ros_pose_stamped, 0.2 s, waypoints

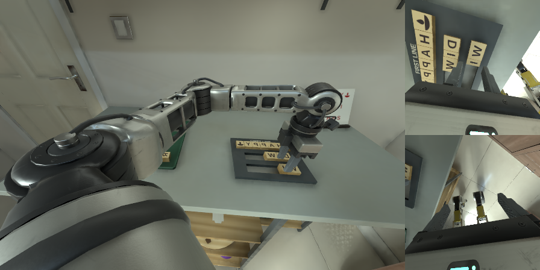R 387 -116 184, 0 0 -100, 0 -100 0, 110. L 480 136 59, 0 0 -100, -67 -74 0, 44. Base. Head 52 37. Camera 94 68 388, 49 63 -61, 79 -62 0
right_pose: {position: {x: 0.3866, y: -0.1157, z: 0.1841}, orientation: {x: -1.000, y: 0.001, z: 0.000, w: 0.000}}
right_gripper: {position: 0.1100}
left_pose: {position: {x: 0.4802, y: 0.1358, z: 0.0595}, orientation: {x: -0.934, y: 0.358, z: 0.000, w: 0.002}}
left_gripper: {position: 0.0439}
base: {forward: 0.0000, left: 0.0000, turn_left: 0.000}
head: {pan: 0.907, tilt: 0.651}

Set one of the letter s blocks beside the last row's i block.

right_pose: {position: {x: 0.3865, y: -0.1157, z: 0.1841}, orientation: {x: -1.000, y: 0.002, z: 0.000, w: 0.000}}
left_pose: {position: {x: 0.4778, y: 0.1605, z: 0.0705}, orientation: {x: -0.958, y: 0.288, z: -0.004, w: 0.001}}
